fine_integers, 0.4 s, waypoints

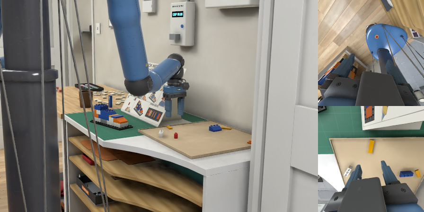R 510 -261 85, 0 -1 -100, 87 -50 0, 58. L 134 225 100, -9 -2 -100, 0 -100 2, 94. Base. Camera -1097 -796 451, 92 35 -19, 36 -93 1
51003,-26114,8517,27141,15726,-109,5840,13415,22500,9982,31235,-1,-1344,9400,0,0,0

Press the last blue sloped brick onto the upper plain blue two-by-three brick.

56363,-41055,6535,27941,14352,-62,5840,13440,22505,9969,31239,-2,-1351,9400,-3,5,1
